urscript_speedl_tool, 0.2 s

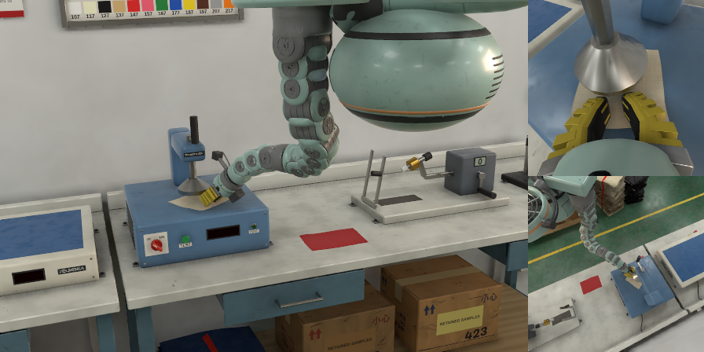R -175 570 1651, -64 64 42, 54 -2 84, 18. Camera 1520, -1 29 96, 100 3 0

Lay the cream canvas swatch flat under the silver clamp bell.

speedl(in_tool([0.000, -0.028, 0.007, 0.03, 0.03, -0.07]), a=5)
rq_move(207)
